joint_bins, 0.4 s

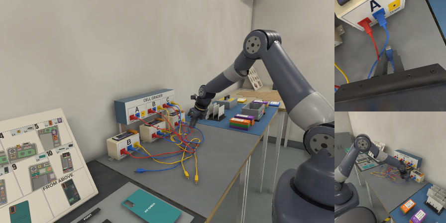R joints 22 47 75 10 34 -19, 632 -211 37, 42 -7 -90, -17 -98 0, 16. Torso joints 417. Base. Camera 141 654 410, 59 -76 -28, -80 -60 -4

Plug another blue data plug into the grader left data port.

129 103 112 125 169 128 0 128 128 128 128
